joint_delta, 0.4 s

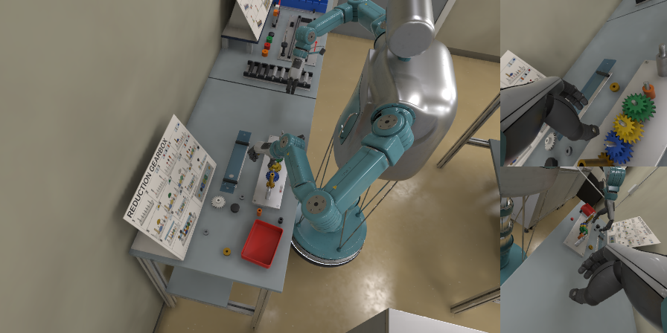R joints 57 69 -71 121 92 -52 -37, 351 -210 138, 0 0 -100, 18 98 0, 34, tips 15 22 124, 21 72 126, 4 71 125. L joints 56 57 -83 126 27 -61 62, 404 179 92, 0 -1 -100, -95 32 0, 46, tips 15 -16 125, 21 -77 125, 5 -77 125. Torso joints 408. Base. Camera 329 953 1180, 9 -56 -82, -97 -23 5

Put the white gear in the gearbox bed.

Rt500500500i500500500m500500500 L528552493339633683313501t500500500i500500500m500500500
